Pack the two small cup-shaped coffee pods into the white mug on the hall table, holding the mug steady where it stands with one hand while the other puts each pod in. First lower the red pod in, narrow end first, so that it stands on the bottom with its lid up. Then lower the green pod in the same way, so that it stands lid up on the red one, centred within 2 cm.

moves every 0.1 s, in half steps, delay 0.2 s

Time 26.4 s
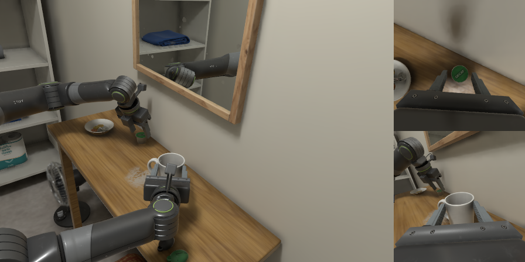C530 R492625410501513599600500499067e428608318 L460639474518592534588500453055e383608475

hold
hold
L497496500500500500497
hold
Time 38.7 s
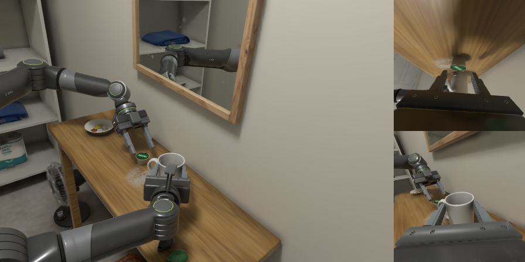C530 R492625410501514599600500499067e428608318 L467634442543573447578500563058e370591480

L492492503528498522500
L495490503524498520500
L495490503519500516500
L494494502513500511500
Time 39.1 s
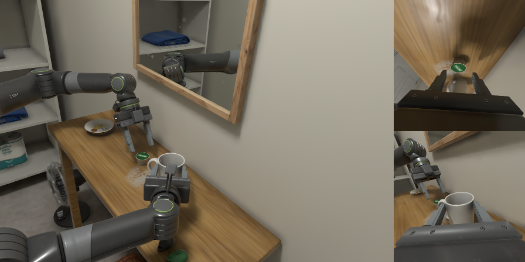C530 R492625410501514599600500499067e428608318 L466632443531588463577500564061e379599478

L494496499509500506500
hold
L496498498501500502500
L497498500501500502500
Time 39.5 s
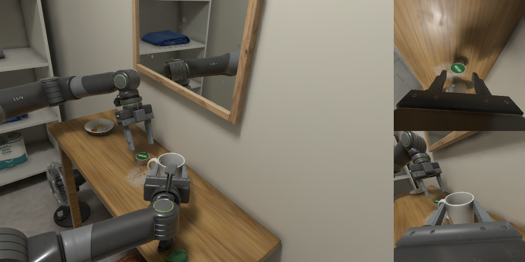C530 R492625410501514599600500499067e428608318 L466632443526592470577499563061e383603476

hold
hold
L498508494500508500497
L497516490500516500500
